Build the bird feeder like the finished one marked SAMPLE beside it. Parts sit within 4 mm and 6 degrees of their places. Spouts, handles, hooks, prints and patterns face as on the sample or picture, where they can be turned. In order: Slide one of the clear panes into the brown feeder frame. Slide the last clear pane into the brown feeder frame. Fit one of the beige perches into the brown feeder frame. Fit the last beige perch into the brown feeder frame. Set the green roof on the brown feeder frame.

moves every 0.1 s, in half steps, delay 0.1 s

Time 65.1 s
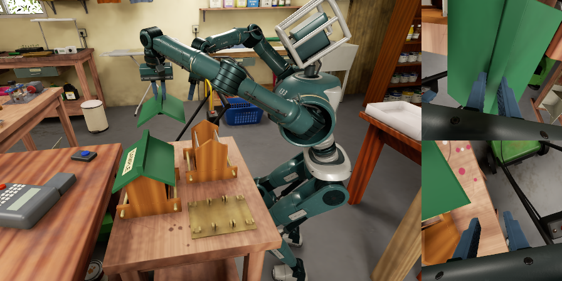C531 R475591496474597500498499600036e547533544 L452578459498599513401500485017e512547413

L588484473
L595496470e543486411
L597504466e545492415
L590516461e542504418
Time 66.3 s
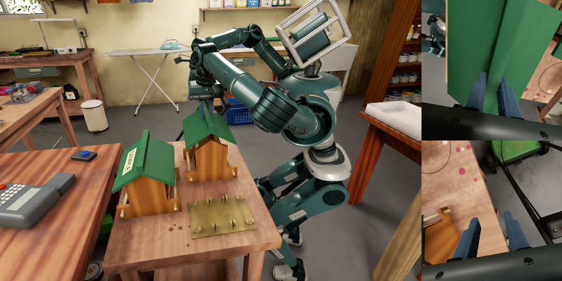C531 R475591496474597500498499600036e547533544 L495589437499599514401501484017e533553367

hold
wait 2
L498500501
L498502501
L500508500
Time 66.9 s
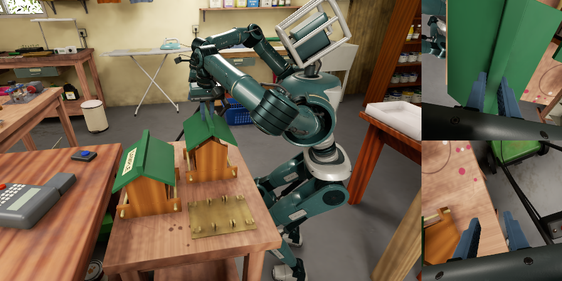C531 R475591496474597500498499600036e547533544 L495590436499599513401501484017e534554366

L502514499
L499518498e504502495
L500520500
L500520500
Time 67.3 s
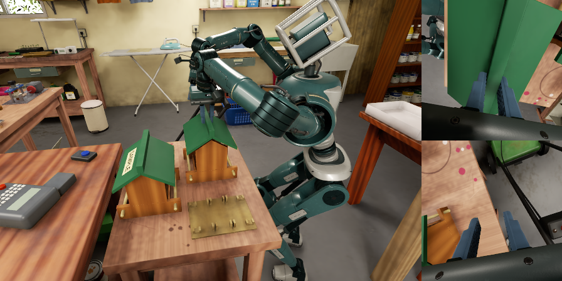C531 R475591496474597500498499600036e547533544 L495594436499599513401501484017e534554366

L500518500
L500512500
L500508500
hold
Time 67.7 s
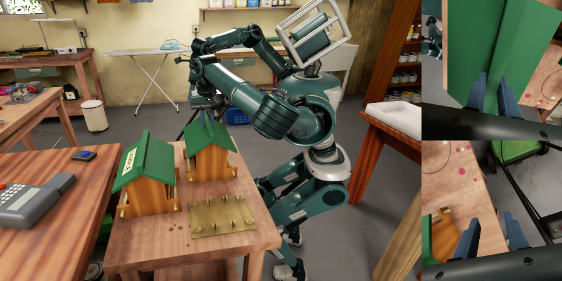C531 R475591496474597500498499600036e547533544 L495597436499599514401501484017e534556365

hold
L500502500498500501522
hold
L500500500500500500500
hold
